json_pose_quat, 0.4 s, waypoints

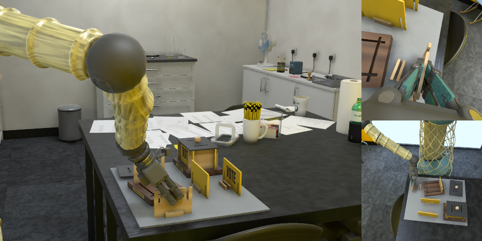R 625 -393 74, 57 -17 -81, -28 -96 0, 5. Camera -102 -1468 635, 55 80 -24, 82 -57 1
{"arm": {"position": [0.625, -0.393, 0.074], "rotation": [0.045, 0.941, -0.133, 0.307], "gripper": 0.005}}

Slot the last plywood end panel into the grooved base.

{"arm": {"position": [0.628, -0.386, 0.108], "rotation": [0.038, 0.942, -0.129, 0.307], "gripper": 0.000}}
